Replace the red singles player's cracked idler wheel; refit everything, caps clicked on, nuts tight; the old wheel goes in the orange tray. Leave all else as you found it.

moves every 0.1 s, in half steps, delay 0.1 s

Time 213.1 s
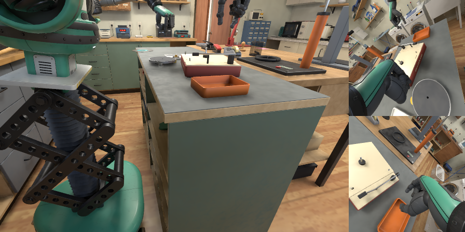C528 R544497414483598494591518536022t515521625i515572626m507544574r490540566l479539559e495458331 L486511499508600494423510563000t521456580i518453624m506456574r490460566l478462560e387479531

R554484427495528511500 L407496556516456528500
R551486426495528511500e498496497 L406496557512456528500
R551484426497530509500e496492498 L406496557510456529500i500498501
R551484429498528508500e499494503 L406498557509456530500i500498501
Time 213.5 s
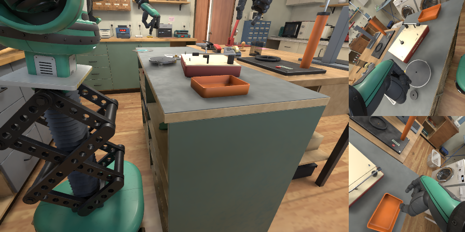C528 R555494399474596496595526516022t515521625i515572626m507544574r490540566l479539559e494458329 L466510511490599504407489535000t521456580i518454624m506456574r490460566l478462560e369476524

R547486434498526508500e502500506 L409498555507456532500
R539488444498522508500e501496509 L420496550503462529500
R531492457500518507500 L433498543501468523500
R521494471498512504500 L452500533500478517500
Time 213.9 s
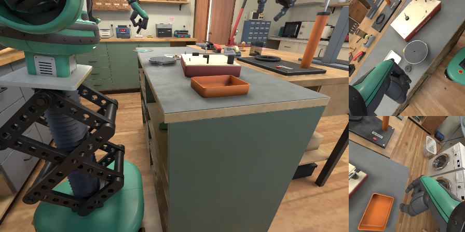C528 R564491386467594501594533499022t515521625i515572626m507544574r490540566l479539559e494457330 L447510522469595502405469506000t521456580i518453624m506456574r490460566l478462560e359473517

R514498481498506501500 L470500520501486512500
L487498509
R503500498500502500500
hold
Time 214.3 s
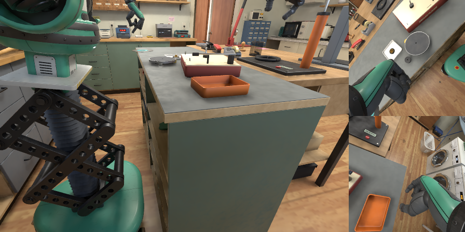C528 R567490383466594502594534495022t515521625i515572626m507544574r490540566l479539559e495457331 L442509526463593499407463498000t521456580i518453624m506456574r490460566l478462560e356471515

hold
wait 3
R497496499
R494496499
hold
